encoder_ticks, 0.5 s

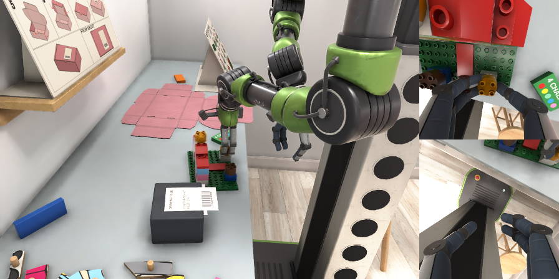R joints -82 -38 119 30 -52 130, 64 -26 841, 0 1 -100, 50 -87 -1, 42, tips 0 -30 145, 12 28 146, -12 28 147. L joints -61 -12 96 15 -48 154, 236 -94 792, 0 4 -100, 17 -98 -4, 21, tips 0 18 143, 12 -21 146, -12 -19 146. Torso joints 728. Base. Camera 254 698 1281, 3 -86 -50, -100 -6 3
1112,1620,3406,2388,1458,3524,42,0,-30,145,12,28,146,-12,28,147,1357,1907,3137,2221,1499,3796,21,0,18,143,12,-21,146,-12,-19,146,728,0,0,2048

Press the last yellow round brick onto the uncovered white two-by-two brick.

1112,1620,3406,2388,1459,3524,42,0,-31,145,12,29,146,-12,28,146,1358,1906,3135,2223,1502,3794,38,0,28,144,12,-29,146,-12,-29,146,729,0,0,2048
